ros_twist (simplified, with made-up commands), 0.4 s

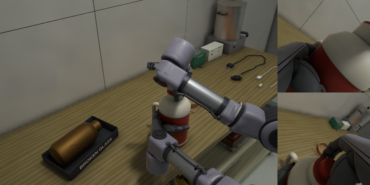R 670 -170 1009, 0 0 -100, 46 -89 0, 54, tips 2 10 123, 23 78 125, 5 80 125, -12 43 56, -28 40 51. L 663 -168 886, -14 -98 -17, -99 14 0, 96, tips 14 14 122, 27 -112 119, 5 -112 124, -17 -112 119, -40 -105 101. Base. Camera 297 439 1484, 55 -62 -56, -76 -64 -4

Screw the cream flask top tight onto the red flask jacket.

right_twist: {linear: {x: 0.001, y: 0.000, z: 0.008}, angular: {x: 0.00, y: 0.00, z: 0.00}}
right_gripper: {position: 0.061}
right_thumb: {thumb_x: 0.001, thumb_y: -0.015, thumb_z: -0.001}
right_index: {index_x: 0.000, index_y: 0.014, index_z: 0.000}
right_middle: {middle_x: 0.000, middle_y: 0.013, middle_z: 0.000}
right_ring: {ring_x: 0.000, ring_y: 0.000, ring_z: 0.000}
right_little: {little_x: 0.000, little_y: 0.000, little_z: 0.000}
left_twist: {linear: {x: 0.000, y: 0.000, z: 0.000}, angular: {x: 0.00, y: 0.00, z: 0.00}}
left_gripper: {position: 0.095}
left_thumb: {thumb_x: 0.002, thumb_y: 0.010, thumb_z: -0.003}
left_index: {index_x: 0.003, index_y: -0.014, index_z: -0.008}
left_middle: {middle_x: 0.000, middle_y: -0.013, middle_z: -0.007}
left_ring: {ring_x: 0.000, ring_y: -0.010, ring_z: -0.010}
left_little: {little_x: -0.003, little_y: -0.010, little_z: -0.008}
cmd_vel: {linear: {x: 0.000, y: 0.000}, angular: {z: 0.000}}
